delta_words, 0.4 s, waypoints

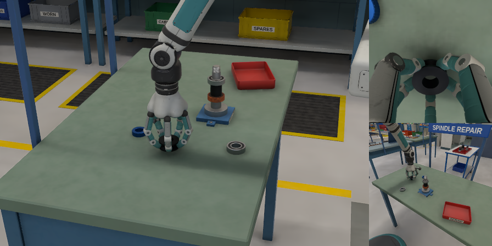R -54 694 1231, 0 100 0, 59 0 -81, 42, tips 0 -28 147, 27 -9 146, 17 24 147, -17 24 147, -28 -9 146. Base. Camera 724, -1 46 89, 100 2 0

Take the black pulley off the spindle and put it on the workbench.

R down 16 tipaway 0 close 1t500499500i501500501m500501500r500501500l500500501 B499501500
